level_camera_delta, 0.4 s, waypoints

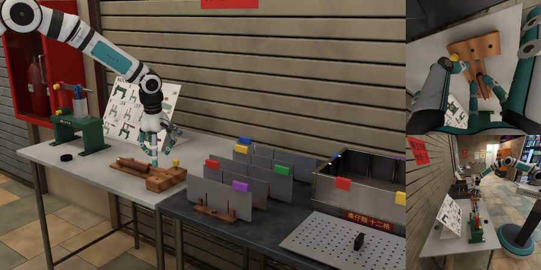R -162 490 1319, 5 99 15, -95 0 32, 38, tips 0 -27 147, 113 -37 129, 16 22 146, -16 22 146, -113 -37 129. Base. Camera 615, -1 31 95, 100 2 0

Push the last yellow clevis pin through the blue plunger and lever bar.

R549507515514509496501t500500500i499500501m500500500r500500500l500500500 B500500500
